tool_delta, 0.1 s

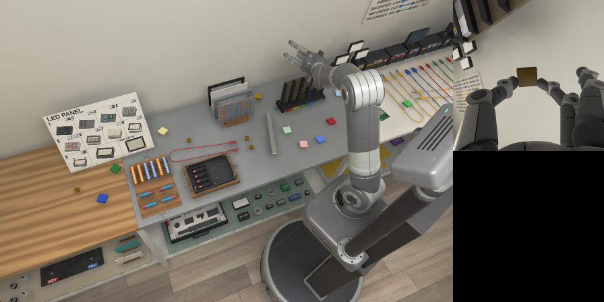R 391 992 1188, -1 37 93, -96 -27 9, 36, tips 0 -32 176, 30 100 174, 0 27 178, -30 100 174. Base. Camera 1334, 0 84 54, 100 0 0

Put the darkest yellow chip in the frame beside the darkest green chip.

R501501501500500500486t500505499i500500500m500492498r500500500 B524500500
